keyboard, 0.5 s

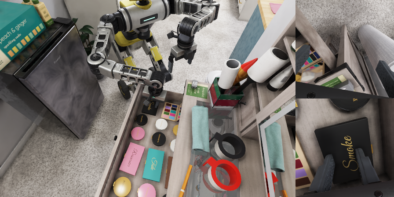R 17 733 462, -10 100 3, -96 -10 27, 36. L 157 571 588, 0 100 0, 86 0 50, 110. Camera 1397, -1 83 56, 100 1 0

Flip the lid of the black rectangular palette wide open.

R> a5 r5 w7 k1 e1 l5 z40
